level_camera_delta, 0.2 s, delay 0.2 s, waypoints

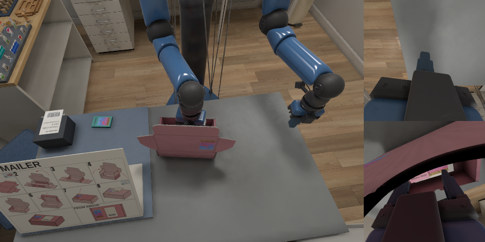R 17 655 339, 1 100 0, -97 1 23, 75. L 422 671 375, 0 100 0, -100 0 7, 0. Base. Camera 761, -2 86 50, 100 2 0

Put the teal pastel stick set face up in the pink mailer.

R350499534501557500500 L500500500500500499501 B500500500
